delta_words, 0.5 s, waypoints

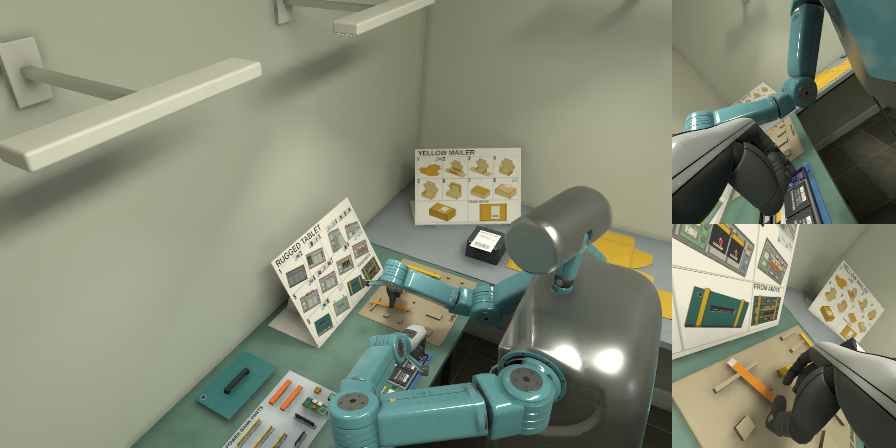R 165 1115 1248, 0 100 0, 31 0 95, 9, tips 17 29 106, 18 64 108, 7 43 74. L 202 1037 954, 24 95 21, -42 30 -86, 0, tips 21 -44 80, 17 -48 124, 6 -43 74. Base. Camera 1145, -1 55 84, 100 2 0

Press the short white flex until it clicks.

R right 0t500500500i500500500m500500500 L left 43 down 2 away 26 ccw 12 tipleft 6t500500500i499500500m500500500
